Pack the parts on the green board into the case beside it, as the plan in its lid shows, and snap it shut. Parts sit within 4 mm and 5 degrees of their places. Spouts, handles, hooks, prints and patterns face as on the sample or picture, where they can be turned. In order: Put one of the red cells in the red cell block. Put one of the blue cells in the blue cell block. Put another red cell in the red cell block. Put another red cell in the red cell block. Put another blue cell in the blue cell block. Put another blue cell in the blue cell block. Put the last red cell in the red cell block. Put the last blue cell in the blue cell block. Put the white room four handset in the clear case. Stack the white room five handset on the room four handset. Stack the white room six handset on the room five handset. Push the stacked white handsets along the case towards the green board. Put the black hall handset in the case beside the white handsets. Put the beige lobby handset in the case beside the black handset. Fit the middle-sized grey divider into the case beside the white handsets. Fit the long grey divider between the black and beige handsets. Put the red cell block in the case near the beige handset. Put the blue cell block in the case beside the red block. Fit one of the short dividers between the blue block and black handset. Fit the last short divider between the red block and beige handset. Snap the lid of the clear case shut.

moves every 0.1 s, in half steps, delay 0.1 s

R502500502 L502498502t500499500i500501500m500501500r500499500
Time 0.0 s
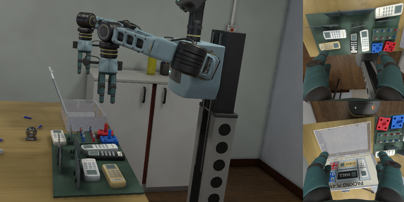C513 R427561654500600500519500402111t519434631i519566631m481566631r481434631e469516718 L466567554500600500481500598112t519566631i519434631m481434631r481566631e530523515

R512498512 L500508510500496500500t500488500i500512500m500512500r500488500
R528498526 L496520524500490500500
R550498550 L492542548500480500500t500489500i500511500m500511500r500489500
R573498575 L485562572500470500500t500489500i500511500m500511500r500489500
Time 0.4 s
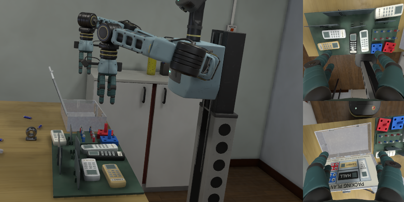C513 R430561656500600500519500402111t519434631i519566631m481566631r481434631e470517721 L465569557500600500477500597092t519554631i519445631m481445631r481555631e529524515

R589498595 L481582592500462500500t500489500i500511500m500511500r500489500
R601498605 L477594604500458500500t500489500i500511500m500511500r500489500
R605498611 L477602610500454502500t500489500i500511500m500511500r500489500
R603498615 L477604612500450502500t500489500i500511500m500511500r500489500
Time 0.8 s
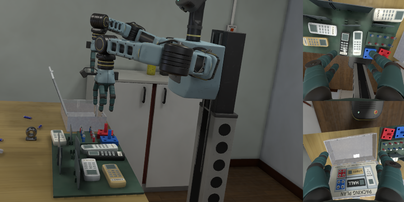C513 R444561671499600500519500402111t519434631i519566631m481566631r481434631e480519738 L461582571501600500458501591066t519540631i519458632m481458632r481542631e518526520

R599498619 L481600602500452502500t500489500i500511500m500511500r500489500e424524553
R593500625e613540595 L483592586502456502500t500488500i500512500m500512500r500488500
R585500629e621544585 L487584566502468502500t500488500i500512500m500512500r500488500
R577498633 L492580550502480502500t500487499i500512499m500512499r500488499
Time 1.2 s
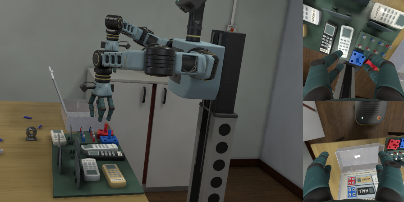C513 R458561689499600499519499402111t519434631i519566631m481566631r481434631e497525753 L458597585501600500438501578039t519526632i519471632m481471632r481529632e507530528

R569498637 L494576534t500494499i500513499m500513499r500487499
R561498639 L496570522t500495500i500506500m500506500r500494500
R553500640 L498554512i500505500m500505500r500495500
R547500640 Lt500496499i500505498m500505498r500495498
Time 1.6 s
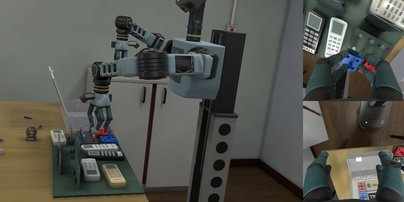C513 R467561710499600499519499402111t519434631i519566631m481566631r481434631e517533762 L457608590501600500434500576020t519518631i519481631m481481631r481519631e503534532

R539500628 Lt500489496i500517494m500517494r500483494
R533500606 Lt500500501i500501500m500501500r500499500
R523498574e554512500 Lt500503502
R514498542e532500500 L502500498t500505502
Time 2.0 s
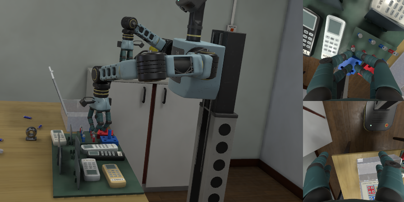C513 R472561728500600499519499402111t519434631i519566631m481566631r481434631e531539763 L457610590500600500435500576011t519515631i519487630m481487630r481513630e503535532

R508498520
hold
hold
hold
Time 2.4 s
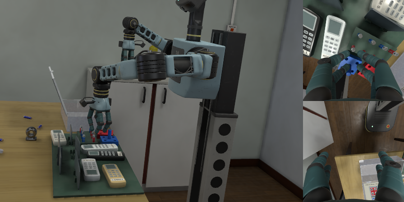C513 R473561730500600500519500402111t519434631i519566631m481566631r481434631e533539763 L457610590500600500435500576016t519516631i519484631m481484631r481516631e503535532

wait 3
L504498498
R504496496
hold
hold
R502498498
hold
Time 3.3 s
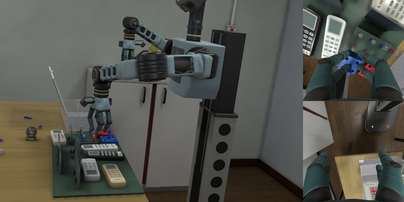C513 R473561730500600500519500402111t519434631i519566631m481566631r481434631e533539763 L458610590500600500435500576016t519516631i519484631m481484631r481516631e503535532

hold
L500514498
L498526496498500500500
L498538496
L500538498
L502528498
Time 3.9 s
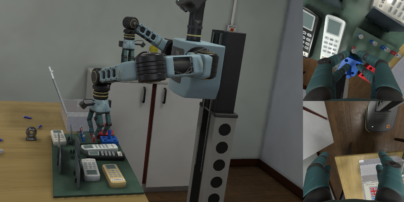C513 R473561730500600500519500402111t519434631i519566631m481566631r481434631e533539763 L457613590500600500435501576016t519516631i519484631m481484631r481516631e503537533

hold
hold
hold
hold
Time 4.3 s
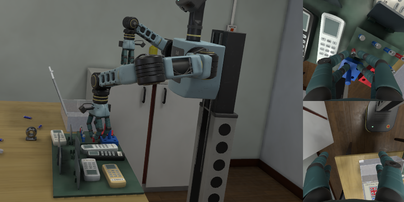C513 R473561730500600500519500402111t519434631i519566631m481566631r481434631e533539763 L457616590500600499435501576016t519516631i519484631m481484631r481516631e502538533

Lt500494499i500504500m500504500r500496500
hold
Lt500495500i500504500m500504500r500496500
Lt500496500i500504500m500504500r500496500
Lt500501500i500499500m500504500r500496500
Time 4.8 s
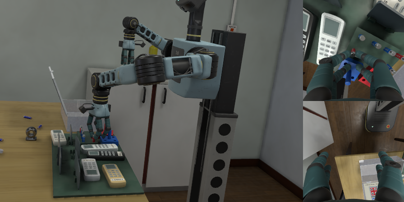C513 R473561730500600500519500402111t519434631i519566631m481566631r481434631e533539763 L457616590500600499435501576008t519511631i519487631m481488631r481513631e502538533

Li500499500m500504500r500496500
Lm500504500r500496500
Lm500504500r500496500
Lm500504500r500496500
